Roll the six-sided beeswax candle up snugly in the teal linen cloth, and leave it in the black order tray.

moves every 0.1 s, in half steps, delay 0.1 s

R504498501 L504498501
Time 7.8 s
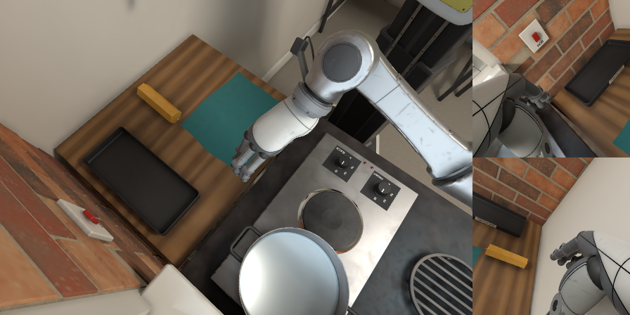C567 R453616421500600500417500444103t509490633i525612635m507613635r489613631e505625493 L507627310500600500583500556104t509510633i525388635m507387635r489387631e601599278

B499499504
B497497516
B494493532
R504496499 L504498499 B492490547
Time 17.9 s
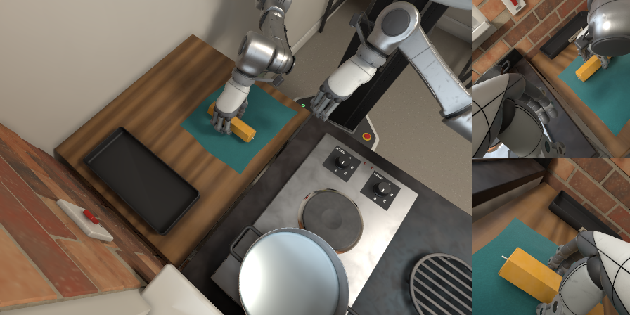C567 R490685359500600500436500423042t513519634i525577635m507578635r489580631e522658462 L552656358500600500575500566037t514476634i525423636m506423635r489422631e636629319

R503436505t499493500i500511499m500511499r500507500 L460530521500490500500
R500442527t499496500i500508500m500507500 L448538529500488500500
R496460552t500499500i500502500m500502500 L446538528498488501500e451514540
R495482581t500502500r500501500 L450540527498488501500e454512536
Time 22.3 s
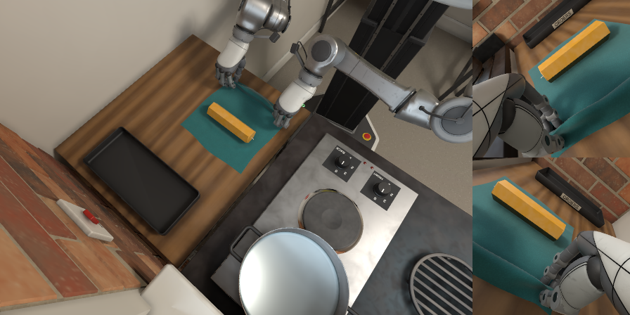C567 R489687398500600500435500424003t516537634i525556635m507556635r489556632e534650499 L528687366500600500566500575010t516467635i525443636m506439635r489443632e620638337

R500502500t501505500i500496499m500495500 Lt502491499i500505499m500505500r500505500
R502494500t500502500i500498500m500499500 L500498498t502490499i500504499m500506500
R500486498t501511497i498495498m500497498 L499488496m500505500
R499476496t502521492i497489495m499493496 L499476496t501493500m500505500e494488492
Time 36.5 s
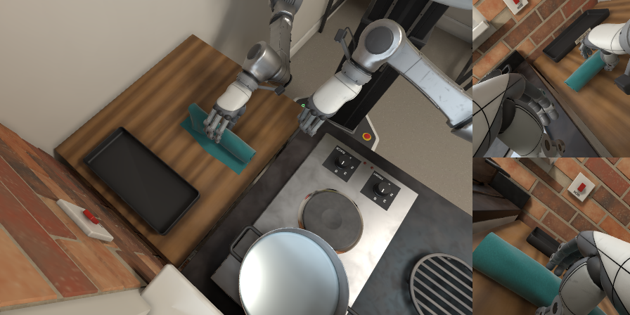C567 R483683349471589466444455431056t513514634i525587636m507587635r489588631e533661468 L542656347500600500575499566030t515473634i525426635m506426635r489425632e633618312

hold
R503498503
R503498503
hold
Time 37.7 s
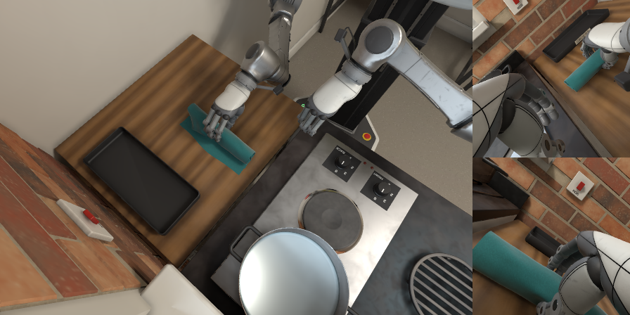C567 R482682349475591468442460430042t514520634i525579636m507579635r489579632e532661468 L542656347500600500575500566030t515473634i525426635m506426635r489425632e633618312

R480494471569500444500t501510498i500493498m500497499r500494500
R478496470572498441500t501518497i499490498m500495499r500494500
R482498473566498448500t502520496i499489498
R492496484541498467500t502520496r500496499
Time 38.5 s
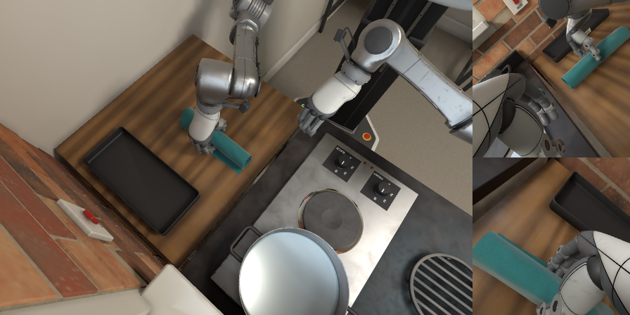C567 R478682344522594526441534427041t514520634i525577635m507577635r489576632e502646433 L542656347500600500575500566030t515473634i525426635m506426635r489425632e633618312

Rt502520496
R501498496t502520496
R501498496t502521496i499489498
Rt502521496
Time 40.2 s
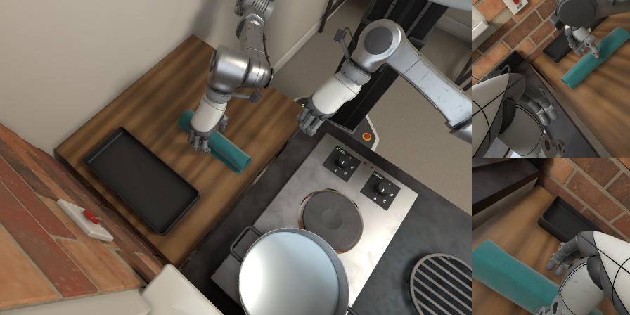C567 R477678343506599508437510423057t513514634i525588636m506588635r489588632e505649442 L542656347500600500575499566030t515473634i525426635m506426635r489425632e633618312

R519530517434498554500
R516526510462496532500
hold
R502504499497500503500
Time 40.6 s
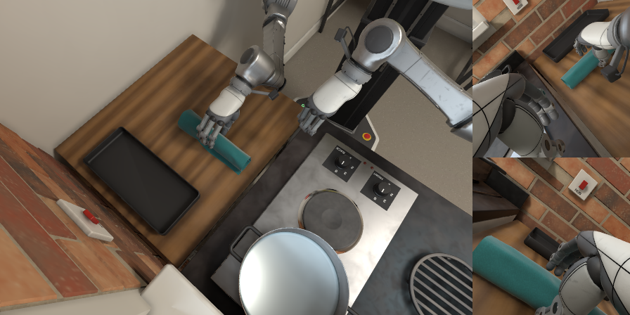C567 R479682345472590466443456430057t513514634i525587635m506587635r489588632e527660464 L542656347500600500575500566030t515473634i525426635m506426635r489425632e633618312

hold
hold
R501498502495500503500t500502500i500498500m500498500r500497500
R502500500490500506500t501505500i500494500m500494500r500494500
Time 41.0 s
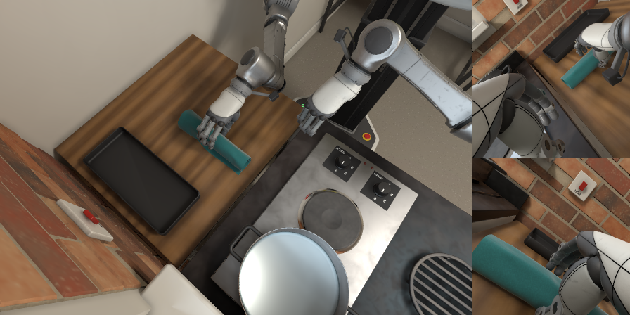C567 R479683344471589465444454431056t513515634i525587635m506587635r489588632e528660464 L542656347500600500575499566030t515473634i525426635m506426635r489425632e633618312

R504500501492500506500t501509500i500491500m500491500r500491500
R502500500500500500500t500502500i500497500m500497500r500495500
R496494493518500486500t500505500i500498500m500499500r500495500
R488490483536500471500t501512498i500495499m500498499r500495499
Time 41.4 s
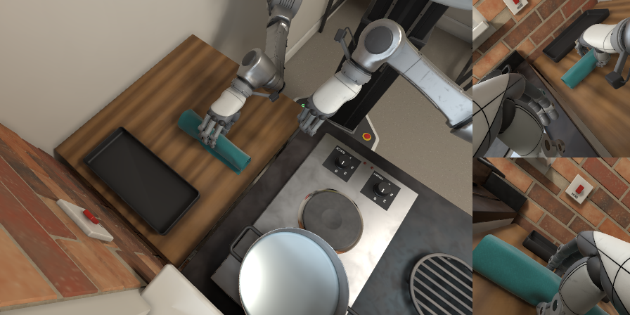C567 R479683344469587462445451433043t514520634i525580635m506580635r489580632e531661465 L542656347500600500575500566030t515473634i525426635m506426635r489425632e633618312

R479490475554500455500t501519496i499490498m500495498
R478492470569500444500t501518496m500495499
R480496471573498443500t501518496r500496500
R483498475566498448500t501518497m500496500
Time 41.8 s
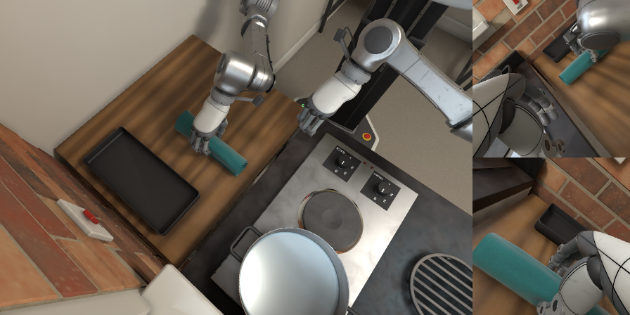C567 R475682340502600503436503423042t514522634i524580635m506580634r489579631e509652447 L542656347500600500575500566030t515473634i525426635m506426635r489425632e633618312

R491498486541500467500t501518497
Rt500502500i500500501m500500501r500497499
Rt501509499i500496500m500498500r500496499
Rt501516497i500492499m500496499
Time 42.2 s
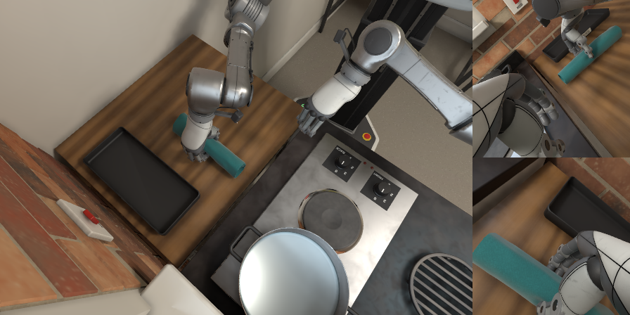C567 R474682338522594527441535428042t514522634i524580635m506580635r489579632e499642428 L542657346500600500575499566030t515473634i525426635m506426635r489425632e633618312

Rt502520496i500490498m500494498
R502498499500500500500t502520496
Rt502520496
R502498499505500497500t501515497i499493499m500497499r500498500
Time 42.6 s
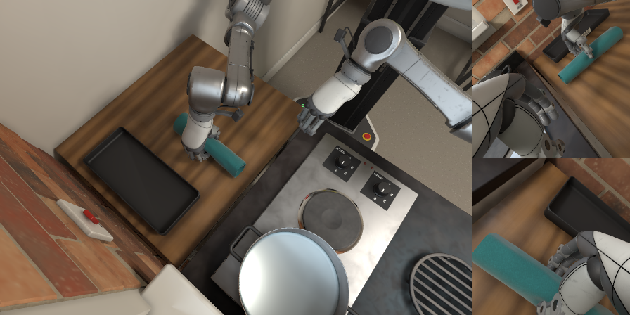C567 R474682339522594527440534427041t514522634i525580635m507579635r489578632e500642428 L542656347500600500575499566030t515473634i525426635m506426635r489425632e633618312

R499500496510500492500t500504499i500501500m500502500r500504500
R499496496508500492500t499495500i500506500m500507500r500508500
R499488496503500497500t499492500i500507500m500507500r500509499
R500480500489500510500i500506500m500506500
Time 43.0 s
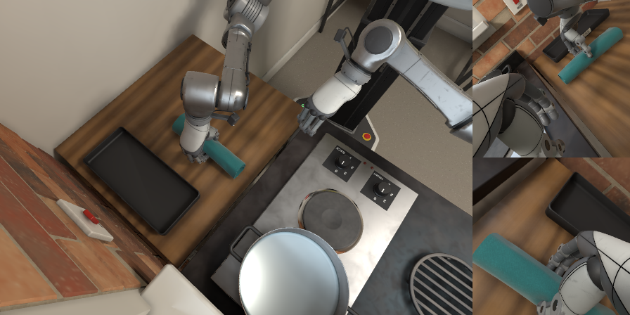C567 R473682338526591531442541429043t514522634i525582635m507582635r489582632e499640424 L542656347500600500575500566030t515473634i525426635m506426635r489425632e633618312

R501472502472500524500i500503500m500502500
R511480513451500540500t500499500
R519492523434500554500
R521510525426502561500i500499500
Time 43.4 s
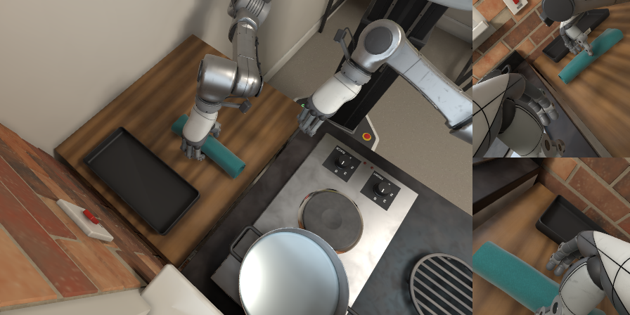C567 R473679337511599513438517424057t513514634i525588635m507587635r488588631e501645435 L542656347500600500575499566030t515473634i525426635m506426635r489425632e633618312

R518528521426502559500
R518530512449498543500
hold
hold
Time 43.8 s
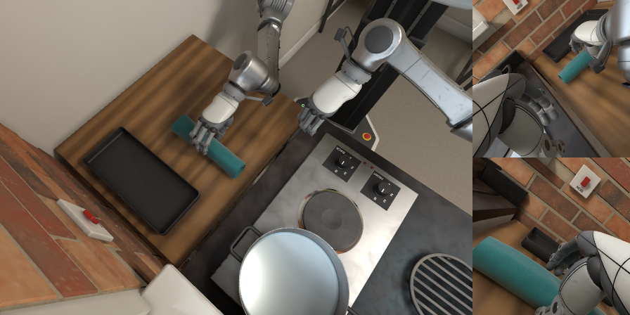C567 R475682340472590466443456431056t513515634i525587635m507587635r488588631e523659458 L542656347500600500575500566030t515473634i525426635m506426635r489425632e633618312

hold
hold
R503498503
R503498503e494498501
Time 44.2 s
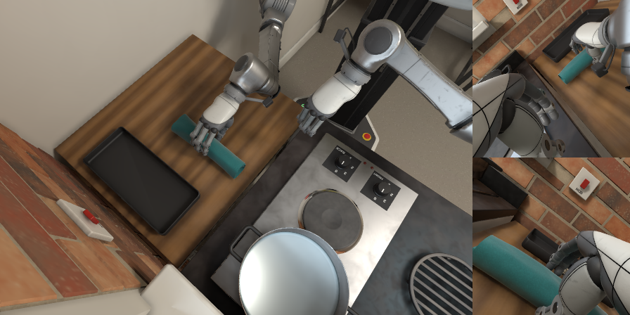C567 R475683340472589465443455431056t513515634i525587635m507587635r488588631e525659459 L542656347500600500575499566030t515473634i525426635m506426635r489425632e633618312

R505498505
hold
hold
hold
R502500500495500505500t501503500i500496500m500497500r500497500
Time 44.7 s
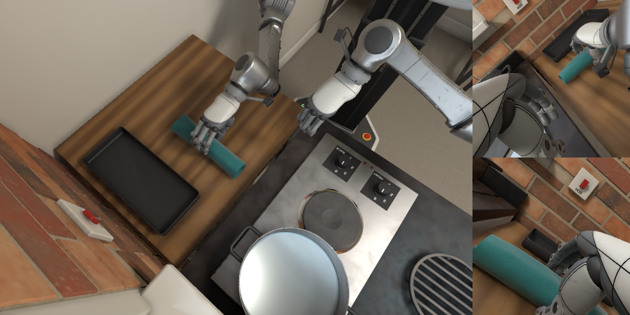C567 R475683340471589465443455431056t513515634i525587635m507587635r488588631e524659460 L542656347500600500575499566030t515473634i525426635m506426635r489425632e633618312

R502500500490500508500t501507500i500493500m500493500r500493500
R503500503t502509500i500490500m500490500r500490500
R502500500500500500500t501504500i500495500m500495500r500495500
R496494493517500488500t501503500i500495500m500495500r500496500
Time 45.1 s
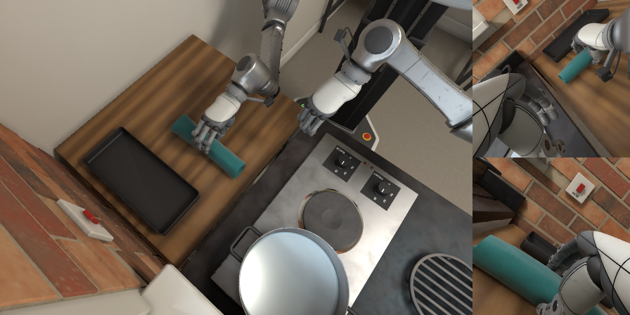C567 R475683340469587462445450433044t514521634i525581636m507581635r489582631e528660461 L542656347500600500575500566030t515473634i525426635m506426635r489425632e633618312

R487492485536500471500t501504500r500497500
R481492475554500453500m500496500
R478492470569500444500i500497499m500498499r500496500
R478496470573498443500t501512498i499493499m500496499r500494500
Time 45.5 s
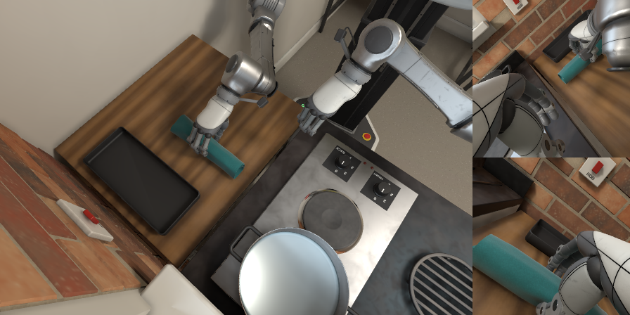C567 R473683338486598483438478425042t513520635i525578636m507578636r489578631e512654451 L542656347500600500575500566030t515473634i525426635m506426635r489425632e633618312

R482498473566498448500t502519496i499489498m500495498
R493496486541500467500t502521496i499489498m500495499
Rt502521496r500496499
R503494505500500498500t502521496
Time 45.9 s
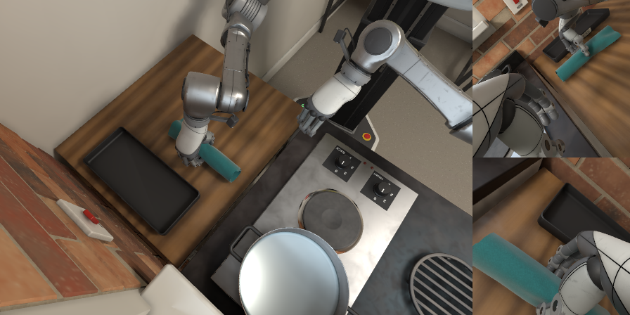C567 R470683334519595524440531426042t513520634i525578636m507577635r488577632e497639425 L542657346500600500575499566030t515473634i525426635m506426635r489425632e633618312

Rt502521496m499494499
Rt502521496
Rt502521496
R503498497502500499500t502519496m500495498r500497499
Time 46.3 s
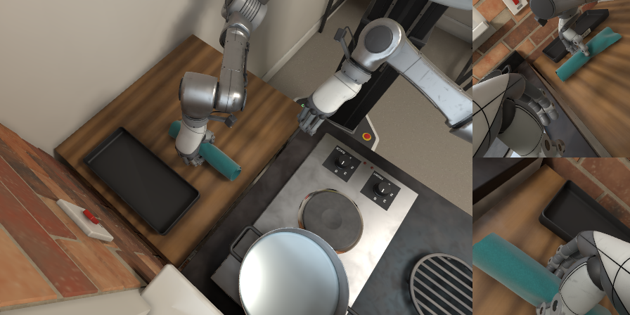C567 R470683335522594526441534427041t513520634i525578636m506578636r488577632e497639424 L542656347500600500575500566030t515473634i525426635m506426635r489425632e633618312

R501498496508500494500t500510498i499498499m500502499r500504500
R499496496510500492500t499497500i500509500m500510500r500512500
R499494498t498490500i500514500m500514500r500513500
R500494500497500503500t498486500i500513500m500512500r500512500
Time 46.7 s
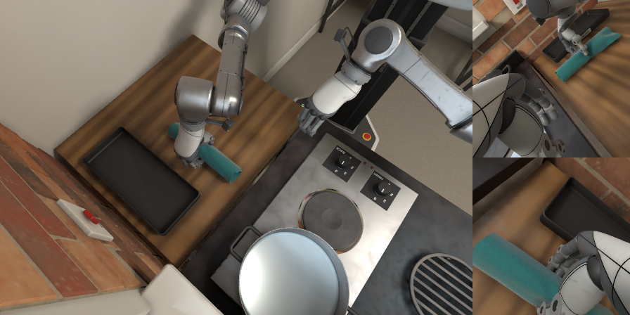C567 R470683334525592530442539428042t514521634i525579636m506579635r488579632e497637421 L542656347500600500575500566030t515473634i525426635m506426635r489425632e633618312

R505498505482500516500t499491500
R508502508469500526500i500502500m500502500
R510508511464500529500
R510512511467500527500
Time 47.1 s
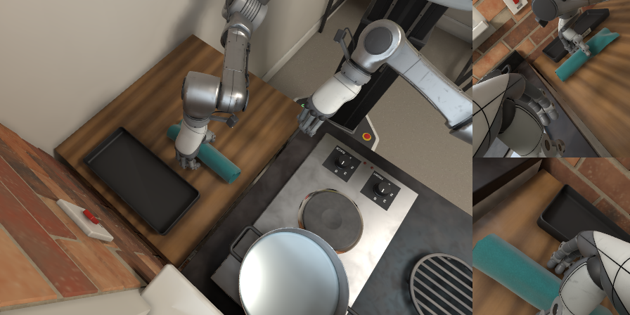C567 R469683334519595523440530426067t512509634i525593636m506592635r488592632e498641428 L542656347500600500575499566030t515473634i525426635m506426635r489425632e633618312

R508512508475500521500e522526553
R507510504482500514500e514516534
R504506501490500508500
hold
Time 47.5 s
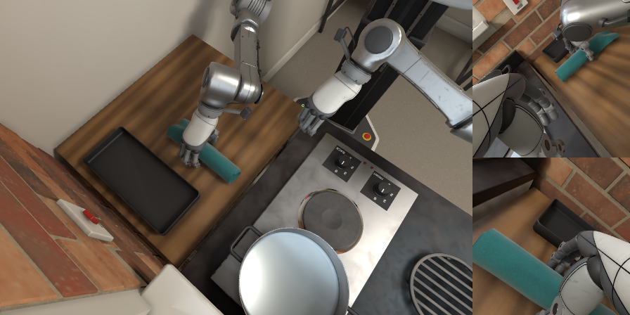C567 R470685334502600503437504422067t512509634i525593636m506592635r488593632e503647439 L542656347500600500575500566030t515473634i525426635m506426635r489425632e633618312

hold
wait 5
Rt500502500i500498500m500497500r500498500
Rt501506500i500495500m500494500r500494500
Rt501509500i500492500m500491500r500491500
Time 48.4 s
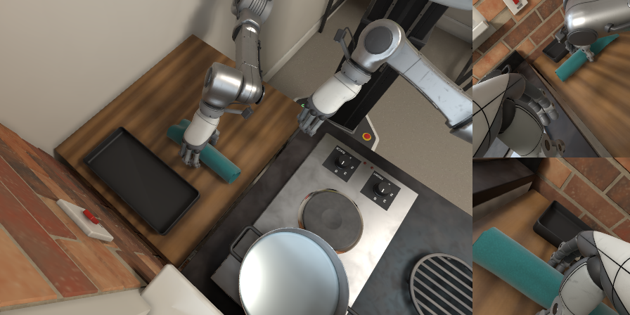C567 R470686334500600500437500422066t512509634i525592636m506592635r488593632e503647440 L542656347500600500575500566030t515473634i525426635m506426635r489425632e633618312

Rt502511500i500490500m500489500r500489500
Rt502509500i500494500m500495500r500495500
Rt501503500i500495500m500495500r500495499
Rt500503500i500496500
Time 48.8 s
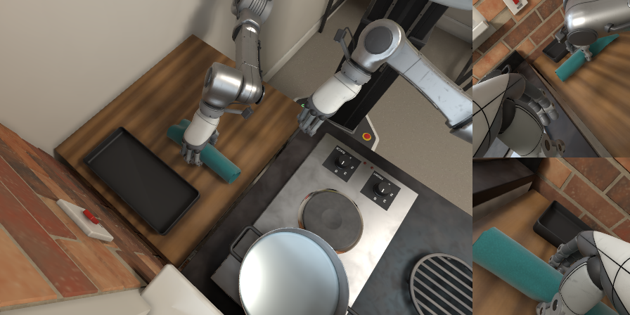C567 R470686334500600500437500422044t514521634i525582636m506581635r488582632e503647440 L542656347500600500575500566030t515473634i525426635m506426635r489425632e633618312

Rt500504499i500495499r500494500
Rt501512498i499492499m500496499r500493500
R502496500t501517497i499490498m500494499r500493500
R502490500t501516497i499491498m500495499
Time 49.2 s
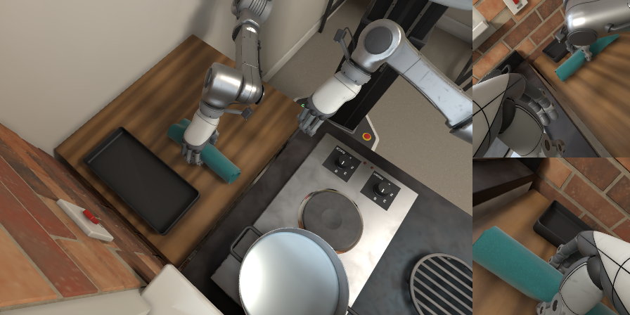C567 R470686334500600500437500422040t514521634i525578636m506578635r488578632e503647440 L542656347500600500575499566030t515473634i525426635m506426635r489425632e633618312

R502474500t501509499i500495499m500498500r500495499
R502456500t500507499
R502438500t500506500i500496500
R497434497t500505500i500497500r501498499
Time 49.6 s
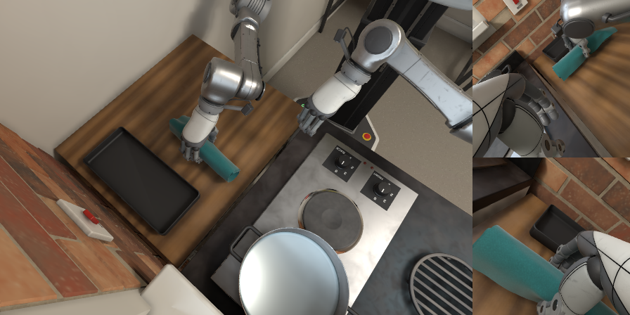C567 R470680334500600500437500422038t514522634i525578635m506576635r488577632e502647440 L542656347500600500575499566030t515473634i525426635m506426635r489425632e633618312

R486442490t500504500
R467456482
R445472471502498500500t500503500i500498500r500499500
R427488460
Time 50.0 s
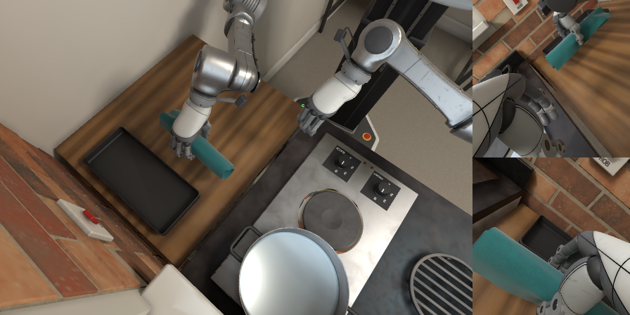C567 R464670331500600500437500422039t514521635i525577636m506576635r489577631e498643436 L542656347500600500575500566030t515473634i525426635m506426635r489425632e633618312

R418494456500498500500
R414496455t501504499
R412496454498496501500
R412496454
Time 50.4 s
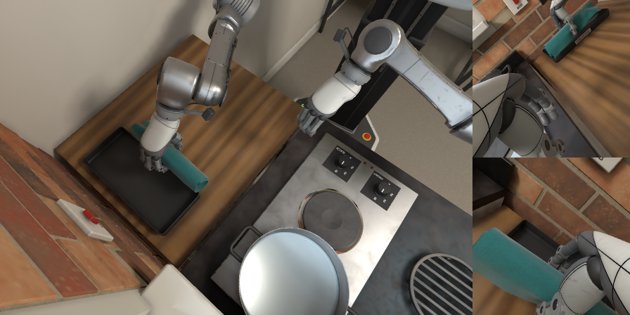C567 R447670322501600501438502421040t514521635i525578636m506576635r489577632e492634425 L542656347500600500575500566030t515473634i525426635m506426635r489425632e633618312

R410494454
R419502458499498504500
R442520468
R467528482
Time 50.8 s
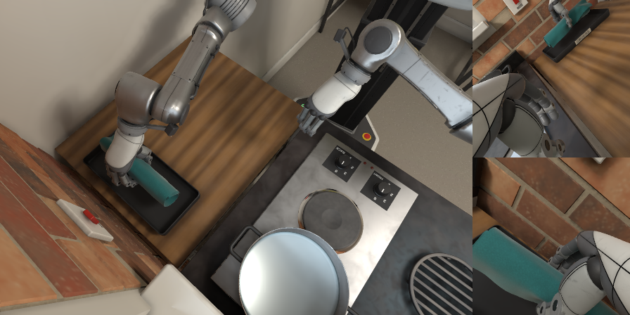C567 R430670313501600501440502420040t514521634i525578636m506576635r489577632e489622410 L542656347500600500575500566030t515473634i525426635m506426635r489425632e633618312

R489516493
hold
R503496503498500501500
hold
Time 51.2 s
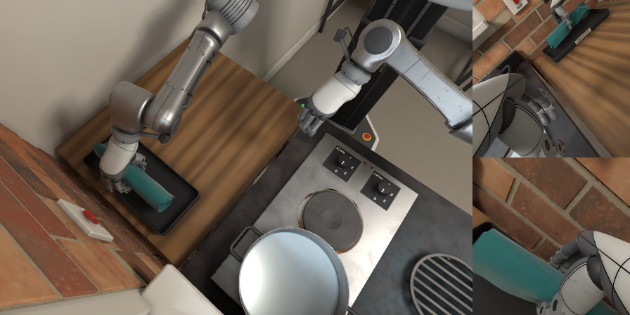C567 R425674310500600501440500420040t514521634i525578636m506576635r489577632e490618404 L542656347500600500575500566030t515473634i525426635m506426635r489425632e633618312

hold
hold
hold
R506494501
hold
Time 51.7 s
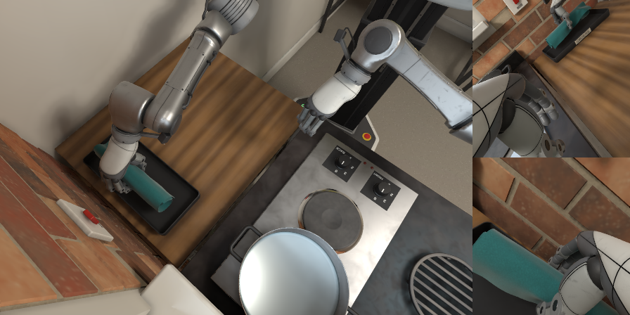C567 R425675310500600500440500420040t514521634i525578636m506576635r489577632e490619404 L542656347500600500575499566030t515473634i525426635m506426635r489425632e633618312

R506496501
R506496501
hold
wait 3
R505510503
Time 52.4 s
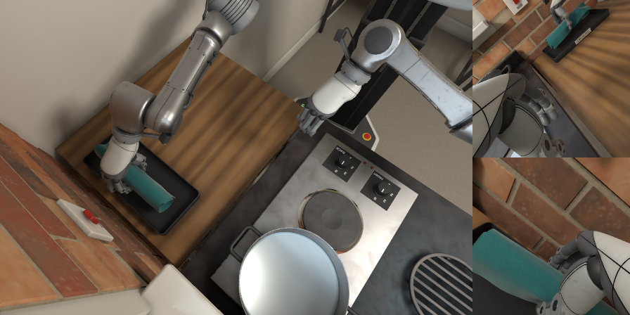C567 R425675310500600500440500420040t514521634i525578636m506576635r489577632e490619404 L542656347500600500575499566030t515473634i525426635m506426635r489425632e633618312

R505528505
R507534506
R509528506
R510522509
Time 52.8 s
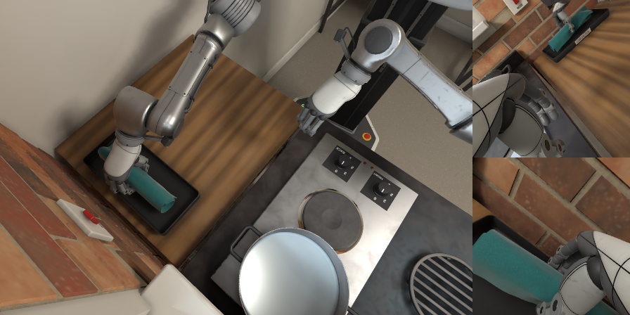C567 R426679311500600500440500420040t514521634i525578636m506576635r489577632e491620403 L542656347500600500575500566030t515473634i525426635m506426635r489425632e633618312

R511516513
R510506509
hold
hold
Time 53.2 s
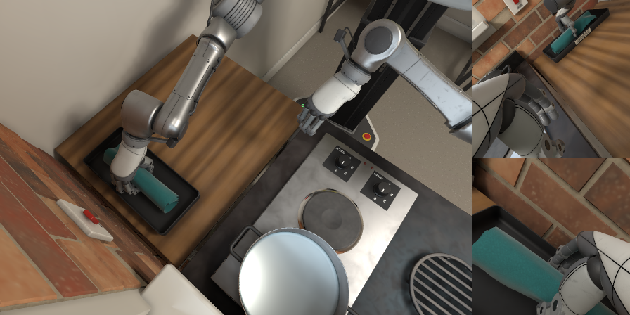C567 R427685312500600500440500420040t514521634i525577636m506576635r489577632e492622405 L542656347500600500575500566030t515473634i525426635m506426635r489425632e633618312

hold
hold
R505498503r500499500
R505498505t500499500i500503500m500504500r500504500
Rt499493500i500510500m500511500r500511500
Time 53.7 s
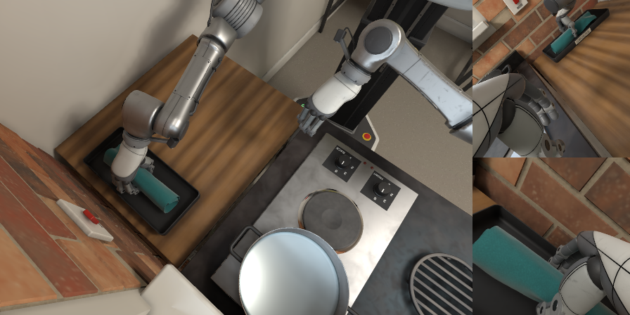C567 R427685312500600500440500420040t514521634i525577636m506576635r489577632e492623404 L542656347500600500575499566030t515473634i525426635m506426635r489425632e633618312

Rt498489500i500515500m500515500r500513500
R504494501t498490500m500512500r500512499
R504488501m500507500
R504468501i500502499
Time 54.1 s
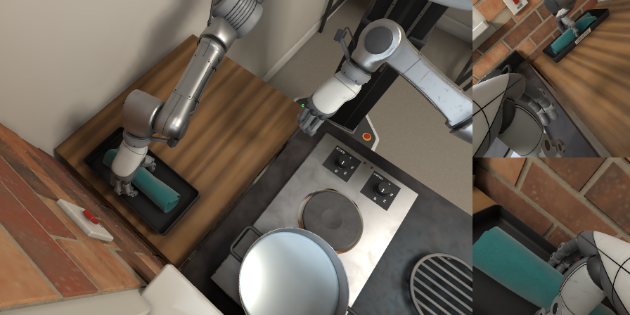C567 R427685312500600500440500420064t512511634i525592636m506591635r489591631e492623405 L542656347500600500575500566030t515473634i525426635m506426635r489425632e633618312

R503448503r500501500
R505434505
R510432509
R517434516e479492526
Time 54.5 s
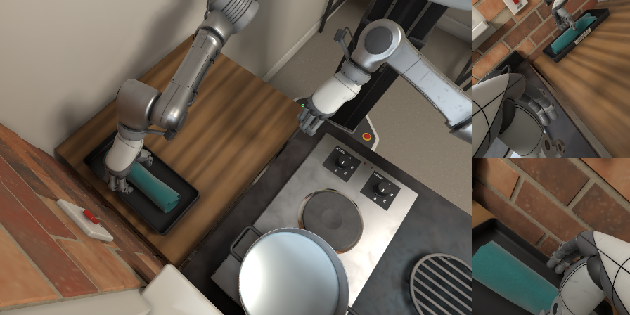C567 R428674313500600500440500420067t512509634i525593635m506593635r489593631e490622408 L542656347500600500575499566030t515473634i525426635m506426635r489425632e633618312

R527440527
R539438542
R549436555
R554434560
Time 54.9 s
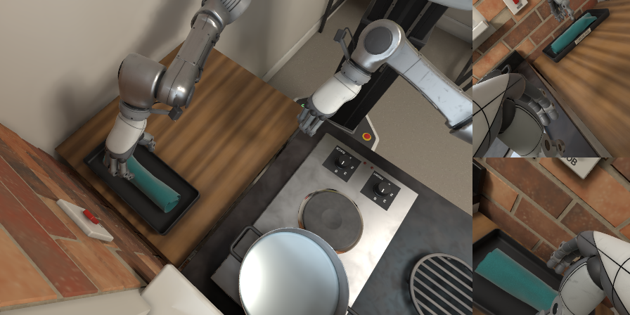C567 R434661319499600499440499420067t512509634i525593635m506593635r489593631e486624418 L542656347500600500575499566030t515473634i525426635m506426635r489425632e633618312

R550440557
R533462535
R513486513
R504498501
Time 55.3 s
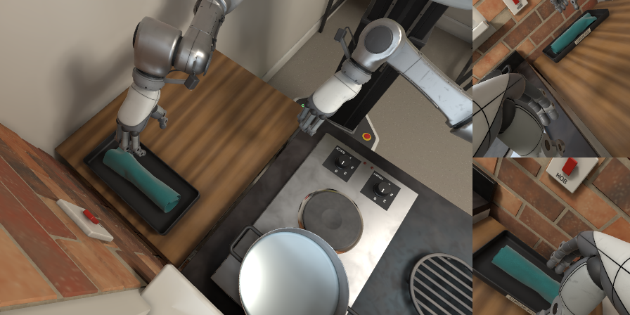C567 R441651329499600499440499420067t512509634i525593635m506593635r489593631e484626429 L542656347500600500575500566030t515473634i525426635m506426635r489425632e633618312

hold
hold
hold
hold
